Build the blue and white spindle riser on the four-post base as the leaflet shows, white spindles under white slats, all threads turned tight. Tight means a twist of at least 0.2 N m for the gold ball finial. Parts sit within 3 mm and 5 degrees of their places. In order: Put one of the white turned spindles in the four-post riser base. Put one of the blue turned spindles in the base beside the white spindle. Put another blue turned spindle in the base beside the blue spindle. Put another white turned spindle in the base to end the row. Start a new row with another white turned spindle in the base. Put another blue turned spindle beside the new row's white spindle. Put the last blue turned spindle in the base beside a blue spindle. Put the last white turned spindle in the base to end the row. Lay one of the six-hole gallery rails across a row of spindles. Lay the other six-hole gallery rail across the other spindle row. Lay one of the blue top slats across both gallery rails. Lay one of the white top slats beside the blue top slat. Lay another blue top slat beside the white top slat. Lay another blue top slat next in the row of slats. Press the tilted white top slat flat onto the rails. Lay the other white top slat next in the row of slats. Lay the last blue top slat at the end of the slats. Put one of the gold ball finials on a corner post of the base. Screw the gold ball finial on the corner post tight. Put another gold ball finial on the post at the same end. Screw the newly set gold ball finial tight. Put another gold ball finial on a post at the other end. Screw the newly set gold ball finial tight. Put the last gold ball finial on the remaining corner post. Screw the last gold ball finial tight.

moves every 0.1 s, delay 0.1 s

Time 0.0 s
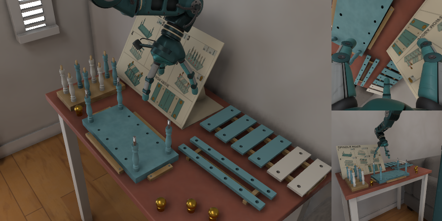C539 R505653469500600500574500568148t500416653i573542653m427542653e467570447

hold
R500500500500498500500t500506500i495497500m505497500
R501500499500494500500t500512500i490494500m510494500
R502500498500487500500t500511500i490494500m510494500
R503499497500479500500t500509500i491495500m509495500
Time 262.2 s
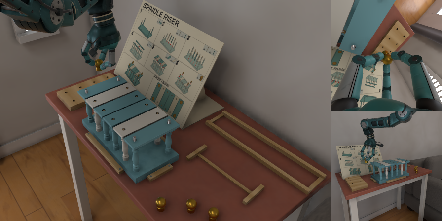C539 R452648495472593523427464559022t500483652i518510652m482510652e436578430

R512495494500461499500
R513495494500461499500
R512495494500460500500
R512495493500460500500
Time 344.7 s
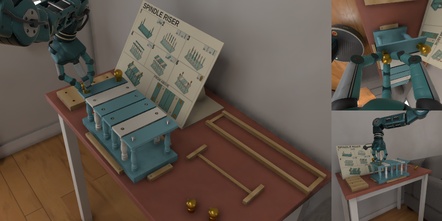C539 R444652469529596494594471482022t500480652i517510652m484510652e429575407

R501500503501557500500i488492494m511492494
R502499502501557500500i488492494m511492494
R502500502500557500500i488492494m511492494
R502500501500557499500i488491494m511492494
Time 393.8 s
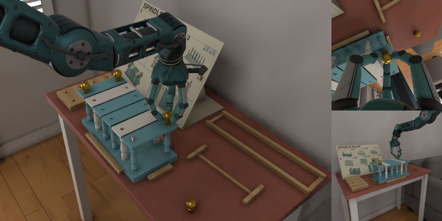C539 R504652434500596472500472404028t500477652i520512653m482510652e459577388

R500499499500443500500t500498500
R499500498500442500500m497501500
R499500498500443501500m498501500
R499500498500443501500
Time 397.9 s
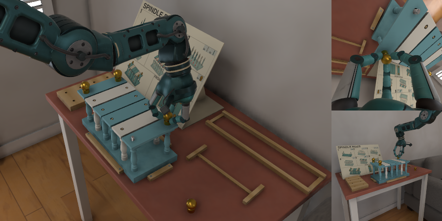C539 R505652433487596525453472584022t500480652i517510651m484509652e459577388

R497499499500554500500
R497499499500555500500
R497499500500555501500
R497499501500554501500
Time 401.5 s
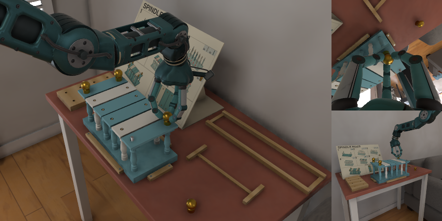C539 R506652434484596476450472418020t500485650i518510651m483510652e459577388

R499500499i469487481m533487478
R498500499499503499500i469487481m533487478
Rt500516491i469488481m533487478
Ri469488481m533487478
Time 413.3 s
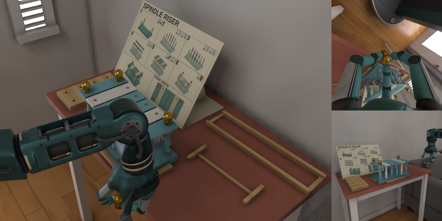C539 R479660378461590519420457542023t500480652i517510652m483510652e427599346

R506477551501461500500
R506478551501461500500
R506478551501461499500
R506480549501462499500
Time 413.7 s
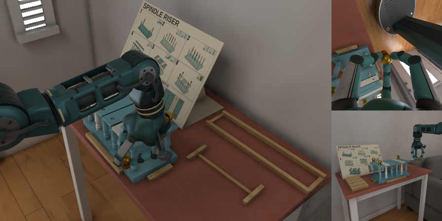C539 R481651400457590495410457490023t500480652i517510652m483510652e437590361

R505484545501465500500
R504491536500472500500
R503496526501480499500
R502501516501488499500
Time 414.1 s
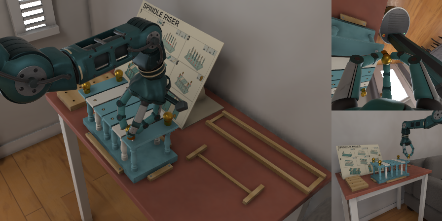C539 R483646414462590478422456456023t500480652i517510652m483510652e442581373

R501504507501494500500
R500503502
hold
hold
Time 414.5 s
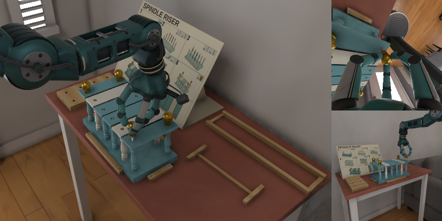C539 R483647417465590475426457449023t500480652i517510652m483510652e444577377

R500502499
R500503499500500499500
R500504498
R499504499
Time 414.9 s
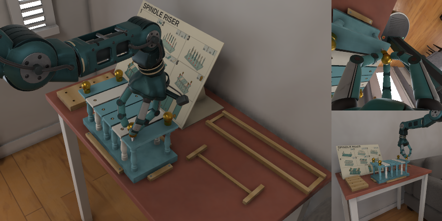C539 R483649417465591476425458449023t500480652i517510652m483510652e444577376

R499505499
R500504500
R500504500
R500504500
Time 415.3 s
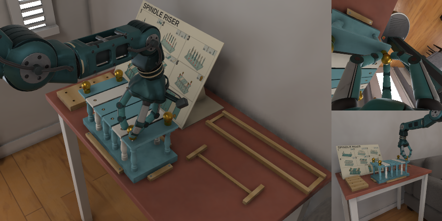C539 R483651417465591476425458449023t500480652i517510652m483510652e444577377

R500503500
hold
hold
R501501499500523500500
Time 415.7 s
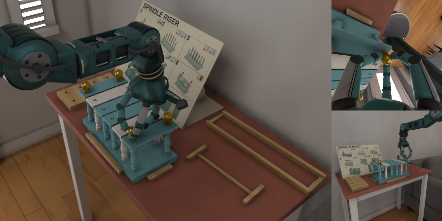C539 R483651417465591476425458449022t500480652i517510652m483510652e444577377

R501501497500547500500
R501501496500557500500
R500501496500557500500
R499501497500557500500
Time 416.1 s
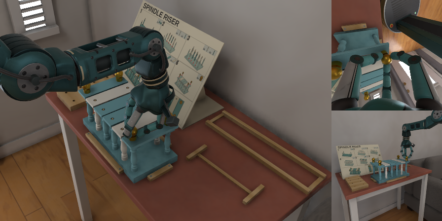C539 R483651416458591507410457513022t500480652i517510652m483510652e443581372

R499501497499558500500
R498501498499558500500
R498501498499557500500
R497501499500557500500i488492494m512494495
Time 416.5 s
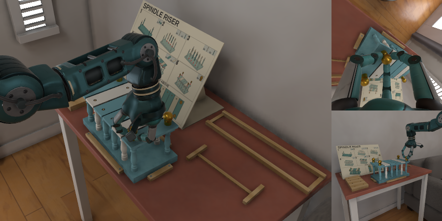C539 R483651416477591536451458576022t500480652i517510652m483510652e438588366

R497501499500557500500
R497501500500558501500
R497501501500557501500
R497501501500557501500
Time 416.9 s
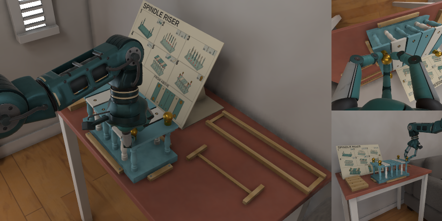C539 R483651416512590541524457587022t500480652i517510652m483510652e432592363

R498501502500557501500
R498501503500557501500
R499501503500557501500t500509497i488492494m512494495
R499501503500557501500i488492494m512494495
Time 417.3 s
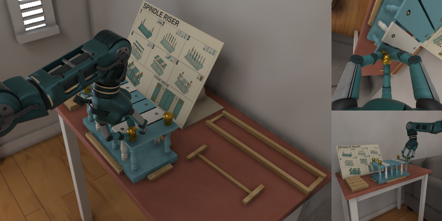C539 R482651416537590522577457548022t500480652i517510652m483510652e429593364

R500501503501557501500i488492494m512494495
R501501503501557501500i488492494m512494494
R501501503501557500500i488492494m512494494
R502501503500557500500i488492494m512494494
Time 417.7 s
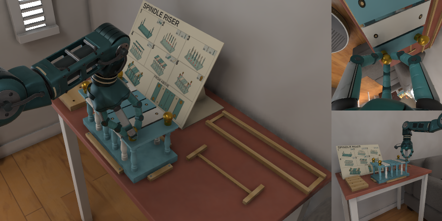C539 R482651417539590483583457465022t500480652i517510652m483510652e431589370

R503501502501557500500i488492494m512494494
R503501502501556500500i488492494m512494494
R503501501501557500500i488492494m512494494
R503501500501557500500i488492494m512494494
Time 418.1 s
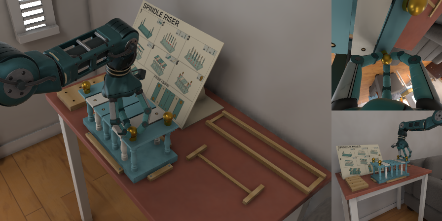C539 R483651417513591460529458414022t500480652i517510652m483510652e437582376

R503501500500557500500i488492494m512494494
R503501499500556499500i488492494m512494495
R503501499500553499500i488492494m512494495
R502501499500533499500i488492494m512494495
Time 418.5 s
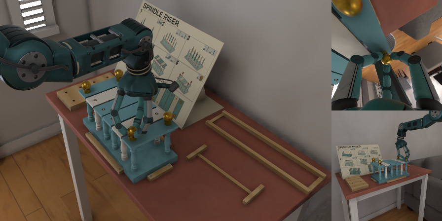C539 R483651417479591463456458421022t500480652i517510652m483510652e443577378

R501501500500512499500i488492494m513494494
R500501500i488492494m513494494
Ri488492494m513494494
Rt500506497i491494496m510496496
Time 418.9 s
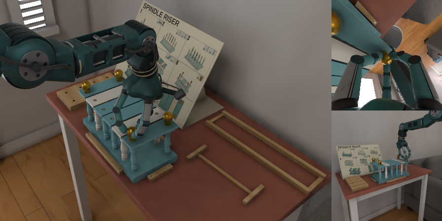C539 R483651417476591466447458426022t500480652i517510652m483510652e443577378

R500502500498499502500t500502499i497498499m503499499
R500502501497495503500t500499500i501500500m499500500
R499501501497475502500t500499500m499501500
R497501501499454500500t500498500i501501500m499501500
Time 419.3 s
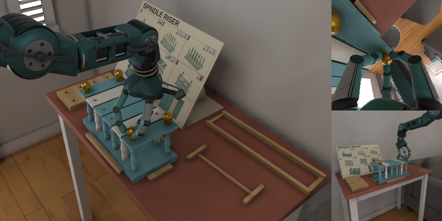C539 R483652417479589459460454421026t500479652i518510652m481511653e445573381

R495500501500444500500t500497500i502501500m499501500
R495499499501443500500t500497500i503502499m498501499
R496499499500443500500i503501500m498501500
R497500498500443500500m498501500
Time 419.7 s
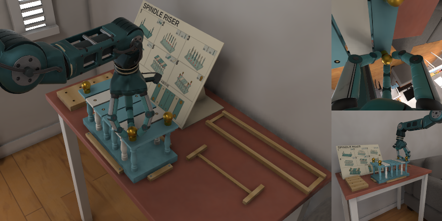C539 R482652417517589458532454417031t500476652i520512652m480512652e436582377

R498501498500442501500t500499500
R498501497499442501500
R499500497499443500500
R499500496500443500500
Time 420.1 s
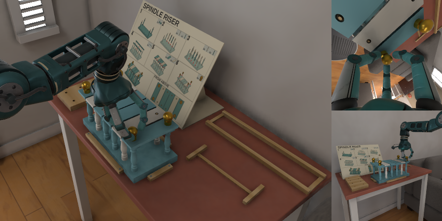C539 R482652417543589485584454471033t500475652i521512652m479512652e430590369

R500500496500443500500
R501500497500443500500
R502500497499443500500
R502500498499443500500
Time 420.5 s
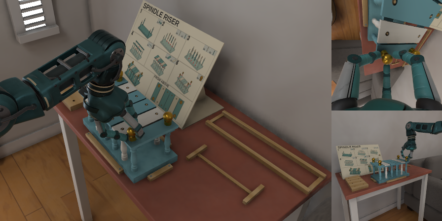C539 R482651416540589523577454544033t500475652i521512652m478512652e428594363

R502501498499443500500
R503500499500442500500
R503500500500442500500
R503500500500442500500
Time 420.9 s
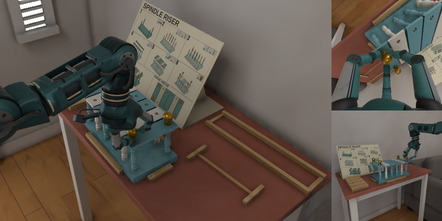C539 R483652416509589545518454587033t500475652i521512652m478512652e431593361

R503500501500443500500
R503500501499443500500
R502500501499442499500
R502499502500442499500
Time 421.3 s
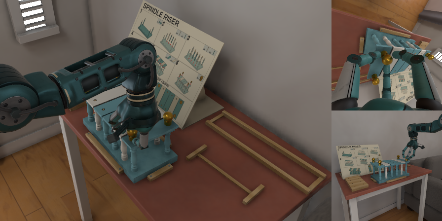C539 R483652416476589539454454576033t500475652i521512652m478512652e437589364

R501499503500443500500
R501499503500443500500
R501500503500443500500
R500500503501447499500
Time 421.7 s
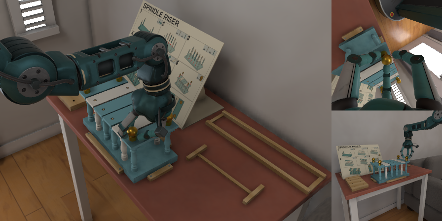C539 R483652416454589507412454514033t500475652i521512652m478512652e444580372

R500500502501467499500
R500500500500488499500
hold
hold
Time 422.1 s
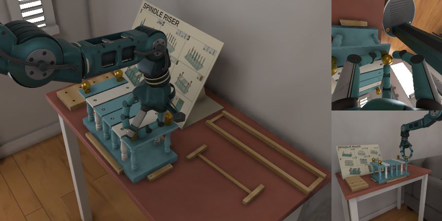C539 R483652417456589489414455478033t500475652i521512652m478512652e446575376

hold
hold
R500499500t500504500i496498500m504498500
R500498500
R499498500t500504500i496498500m504497500
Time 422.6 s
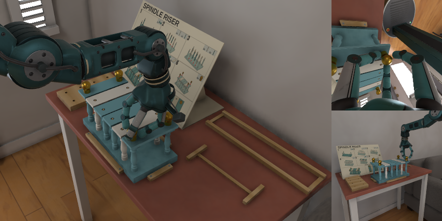C539 R483651417456589489413455479029t500477652i520511652m480512653e446576376

Rt500504500i496497500m505497500
Rt500499500i498499500m501500500
R500500500500504500500t500504498i495497497m505497497
R500500499500524500500t500508496i490494494m510494494
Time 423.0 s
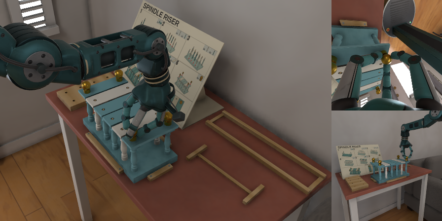C539 R483651417456589489413455479025t500479653i518510653m482510653e446576376

R500500497500545500500t500510496i488493494m512493494
R500499496500555500500t500508497i490494495m509494495
R499499496500557500500t500508497i489493495m511494495
R498499497500558500500t500509496i488493494m512493494
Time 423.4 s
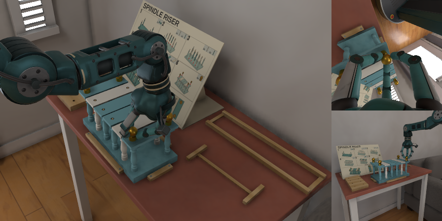C539 R483651416458589518419455536023t500480652i517510652m483510652e442584369

R497499497500558500500t500510496
R497499498500557500500
R497499499500557501500i488492494
R496499500500557501500m513492494
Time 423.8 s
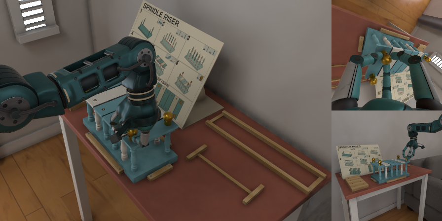C539 R483651416487589544474455585022t500480652i516510652m483510652e434591363

R496499500500557500500
R497499501500557500500
R497499502500558501500
R497499502500558501500
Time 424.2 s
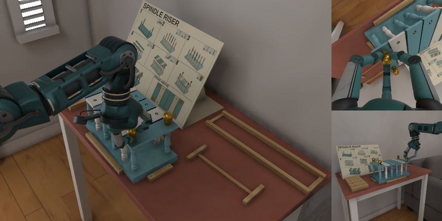C539 R482651416525589538547454576022t500480652i516509652m483510652e429594362

R498499503500557500500
R499499503501557500500
R499499503501558500500
R500499503500558500500
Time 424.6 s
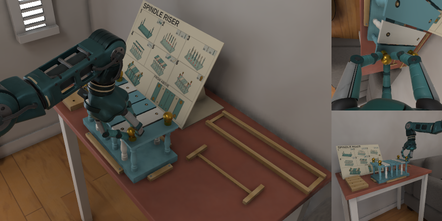C539 R482651417545589507588454514022t500480652i516509652m483510652e428592366

R501499503500557500500
R501499503501557500500
R502499503501558500500
R502499502501558500500
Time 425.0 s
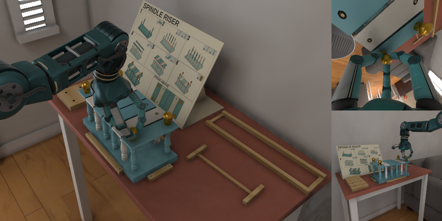C539 R482652417535589470568454443022t500480652i516509652m483510653e433585374

R503499502501557500500
R503499501500557499500
R503499500500557499500m513492493
R503499500501557499500
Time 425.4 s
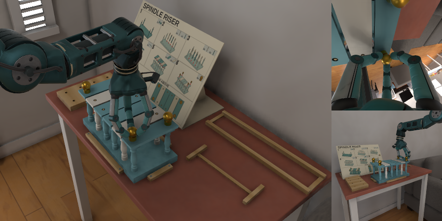C539 R483652417500589454501454411022t500480652i517510652m483510653e441576380

R503499499501554499500
R502499500500534500500
R500499500500512500500
R500499501
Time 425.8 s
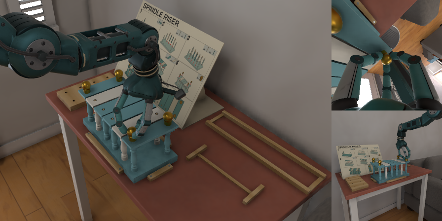C539 R483652417473589463449454427022t500480652i517510652m483510652e445573380

hold
hold
Rt500507497i491494495m510493495
R499499501500496500500t500502499i497498498m503498498
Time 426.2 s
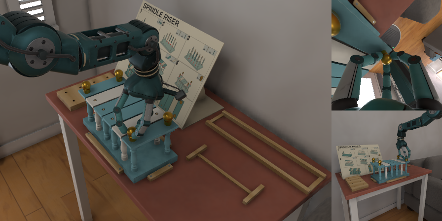C539 R483652417474589463449454427022t500480652i517510652m483510652e445573380

R498499501500476500500t500499500i501500500m499500500
R497499501500455500500t500499500m499501500
R496499501500444500500t500498500i501501500m499501500
R495500500500442500500t500498500i502501500m498501500
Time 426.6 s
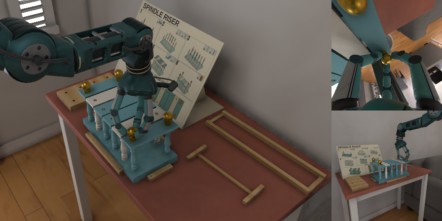C539 R483651417498589454495454411027t500478652i518511653m481511653e440577379

R496501499500443500500t500497500i503502500m498501500
R497501497500443501500t500499500
R497500497500443501500m498501500
R498500497500442500500t500499500
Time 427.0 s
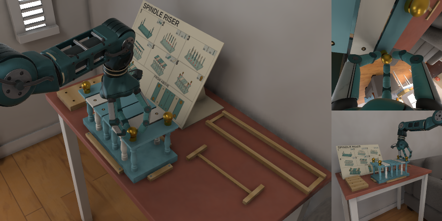C539 R482651417533589469564455438032t500476652i521512653m479512653e432586373

R499500497499442500500
R500500496499443500500
R500500497500443500500
R501501497500443500500
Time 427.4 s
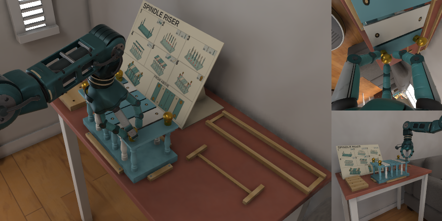C539 R482651416546589500589454498033t500475652i521512653m478513653e429591367

R502501497499443500500
R502500498499443500500
R502500498499443500500
R502500498500443500500
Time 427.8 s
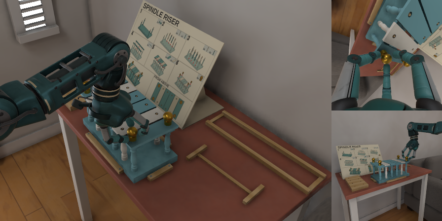C539 R483651416527589537552454572033t500475652i521512653m478513653e429594361

R503500499500442500500
R503500500500442500500
R503499501500443500500
R503500501499443500500
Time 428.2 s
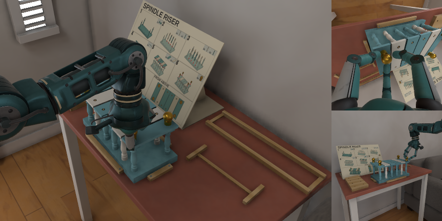C539 R483651416489589545480454586033t500475652i521512653m478513653e435590363

R503500502500442499500
R502500502500442499500
R501499503500443499500
R501499503500443500500
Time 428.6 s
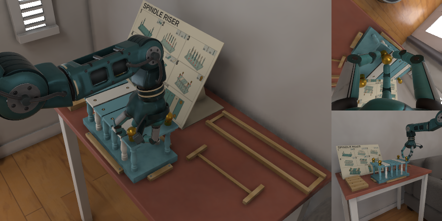C539 R483651416459589521421454541033t500475652i521512653m478513653e443583369

R500500503500443500500
R500500503500447499500
R500500502500466499500
hold
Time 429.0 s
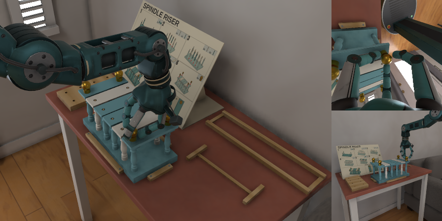C539 R483651417455589490413454483033t500475652i521512653m478513653e446576375

hold
R500499499501500500500
hold
R500500500
